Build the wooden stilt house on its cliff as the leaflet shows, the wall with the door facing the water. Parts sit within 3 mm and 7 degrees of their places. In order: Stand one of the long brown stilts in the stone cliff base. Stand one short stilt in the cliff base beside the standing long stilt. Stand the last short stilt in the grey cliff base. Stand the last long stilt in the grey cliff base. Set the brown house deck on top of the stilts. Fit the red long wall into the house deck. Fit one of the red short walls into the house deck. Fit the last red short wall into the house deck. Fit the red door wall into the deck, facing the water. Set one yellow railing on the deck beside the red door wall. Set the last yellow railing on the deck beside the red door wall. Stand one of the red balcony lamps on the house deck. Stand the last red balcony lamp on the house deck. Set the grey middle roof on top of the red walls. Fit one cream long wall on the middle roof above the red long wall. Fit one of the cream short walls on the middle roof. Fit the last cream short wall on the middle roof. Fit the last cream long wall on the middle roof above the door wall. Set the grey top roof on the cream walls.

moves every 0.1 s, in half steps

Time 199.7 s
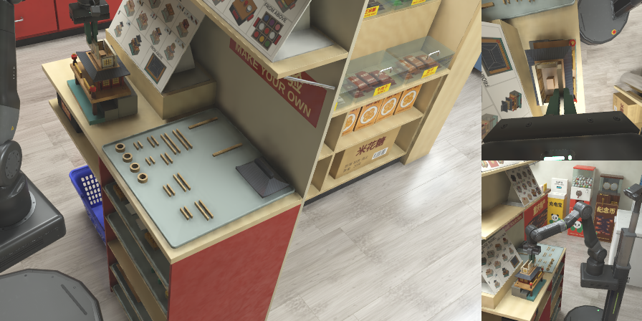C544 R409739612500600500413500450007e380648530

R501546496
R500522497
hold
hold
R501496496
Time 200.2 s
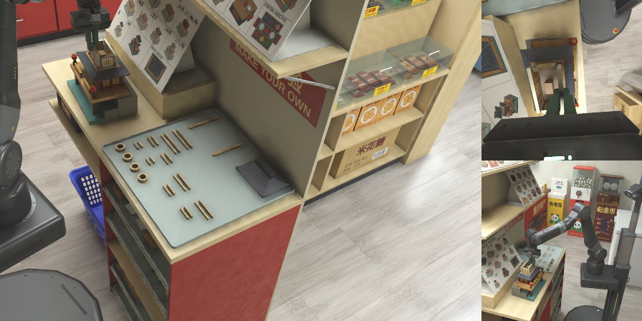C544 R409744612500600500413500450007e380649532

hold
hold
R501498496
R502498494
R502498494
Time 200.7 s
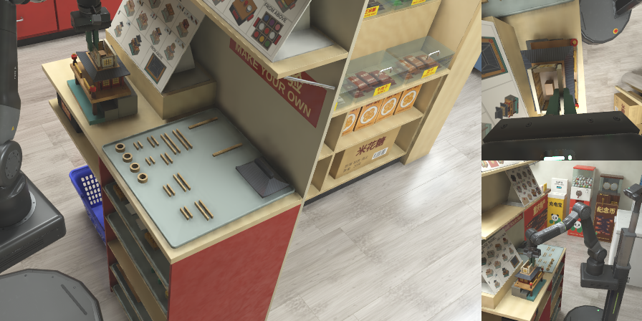C544 R409744612500600500413500450007e380649531

hold
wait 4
R500506497
R500512497
R500514497
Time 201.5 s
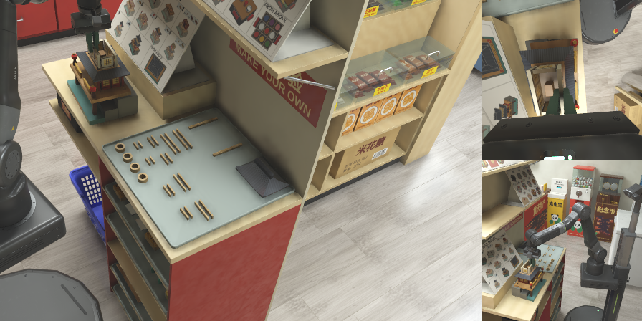C544 R409745612500600500413500450007e380649532

R500512497
R500512497
R500512497
hold
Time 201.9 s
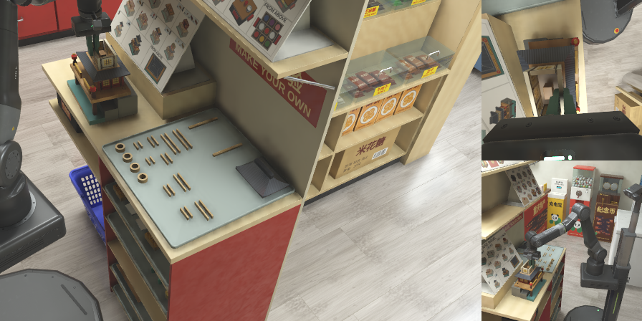C544 R409748612500600500413500450007e380650533

hold
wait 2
R500500497500500500510
R500500497500500500509
hold
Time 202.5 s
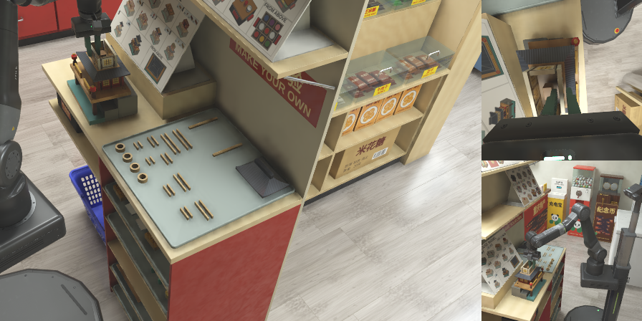C544 R409748612500600500413500450017e380650533

hold
R501496496
R501482496
R502464494500500500520
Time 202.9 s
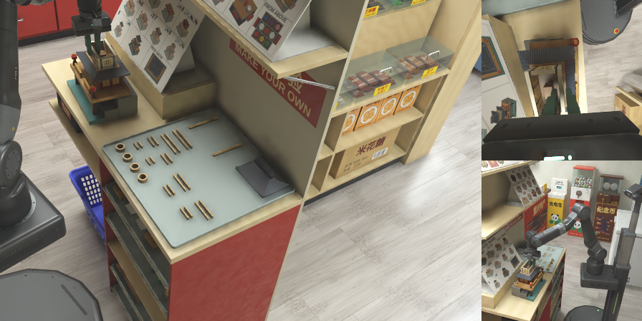C544 R409746612500600500413500450016e380650533

R517450483
R538448469
R561474455500498500500
R577504445
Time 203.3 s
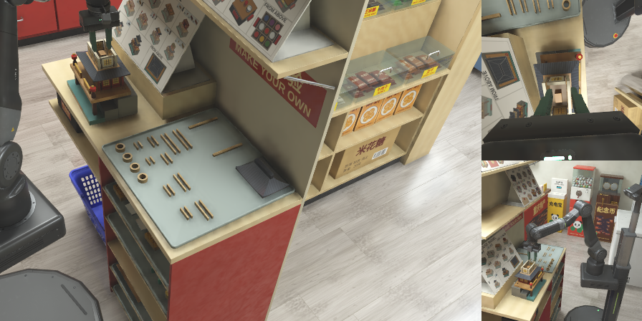C544 R419739604500600500414500449036e383647527

R585520442
R585520439501498498500
R584518438
R582518439
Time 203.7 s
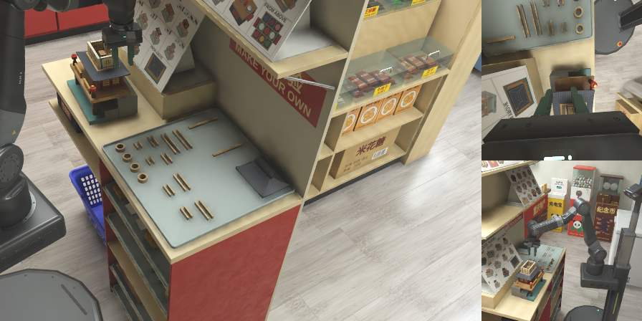C544 R438744591500600501414500448036e390646522

R584520441500498500500
R584520441
R584518441
R584518441
